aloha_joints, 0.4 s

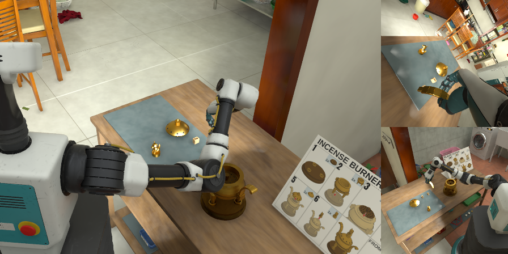R joints 40 45 78 69 -93 -64, 537 -471 170, 18 -13 -98, 52 85 -2, 16, tips 15 30 124, 24 61 125, 7 62 125, -10 42 56, -22 42 51. Torso joints 345. Base. Camera -588 -384 1088, 77 1 -64, 5 -100 5
[0.690, 0.793, 1.368, 1.199, -1.620, -1.125, 0.17, 0.015, 0.030, 0.124, 0.024, 0.061, 0.125, 0.007, 0.062, 0.125, -0.010, 0.042, 0.056, -0.022, 0.042, 0.051, 0.345, 0.000, 0.000, 0.000]

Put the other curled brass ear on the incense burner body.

[0.610, 0.994, 1.345, 1.715, -1.689, -1.576, 0.02, 0.017, 0.055, 0.115, 0.022, 0.048, 0.121, 0.006, 0.051, 0.120, -0.010, 0.042, 0.057, -0.022, 0.042, 0.051, 0.345, 0.000, 0.000, 0.000]
